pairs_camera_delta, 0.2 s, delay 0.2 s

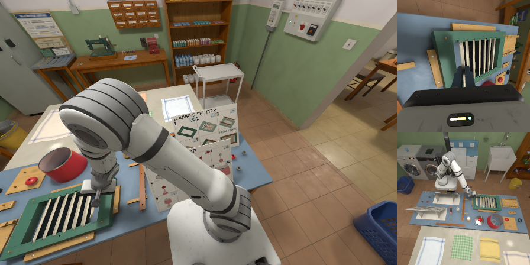R -464 296 592, -54 72 45, -77 -20 -61, 6. Base. Camera 772, 0 -66 -75

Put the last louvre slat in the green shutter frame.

position x=+1 y=+32 z=+21 rotation rx=+0.1 ry=-0.7 rz=+0.0 grip=-6 | base forward=+0 left=+0 turn_left=+0.0
